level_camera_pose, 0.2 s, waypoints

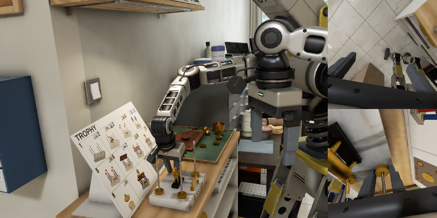R 7 489 990, 16 93 34, -90 0 44, 29. L 196 230 542, 0 100 0, -18 0 98, 110. Base. Camera 535, -2 25 97, 100 6 0
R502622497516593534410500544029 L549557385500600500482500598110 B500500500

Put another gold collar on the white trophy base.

R502622497516593534410500544042
